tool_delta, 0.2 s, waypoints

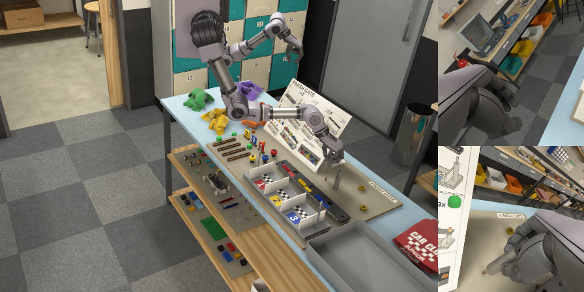R 529 1073 1491, 0 100 0, 96 0 -27, 15, tips 15 33 124, 22 62 125, 5 63 125, -12 41 57, -27 38 53. L 424 879 2090, 0 100 0, -100 0 1, 17, tips 15 -31 124, 22 -62 126, 5 -63 125, -11 -40 66, -27 -38 59. Base. Camera 1203, 2 57 82, 100 -4 0

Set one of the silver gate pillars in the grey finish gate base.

R500500500500500500486t504527489i499489496m500487494r500500499l500501498 L500500500500500500501t500500500i500500500m500500500r500500499l500500500 B500500500
